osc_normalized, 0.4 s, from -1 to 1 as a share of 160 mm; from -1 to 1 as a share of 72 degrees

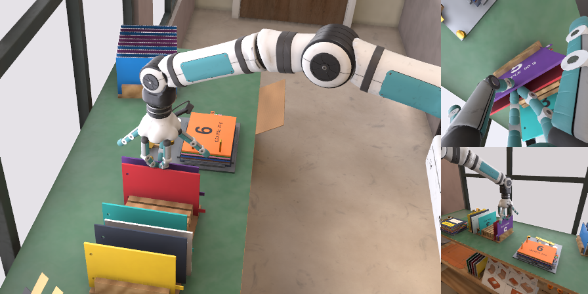R 772 -164 156, 0 0 -100, -4 100 0, 11, tips 0 -14 147, 113 -36 129, 8 11 146, -8 11 147, -112 -36 130. Base. Camera 462 920 1076, 11 -78 -61, -98 -19 6

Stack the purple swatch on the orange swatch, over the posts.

[-0.005, 0.000, -0.035, 0.000, 0.000, 0.000, 0.86, 0.000, 0.010, 0.000, 0.000, 0.000, 0.000, 0.001, -0.009, 0.003, 0.007, -0.001, 0.001, 0.000, 0.000, 0.000, 0.000, 0.000, 0.000]
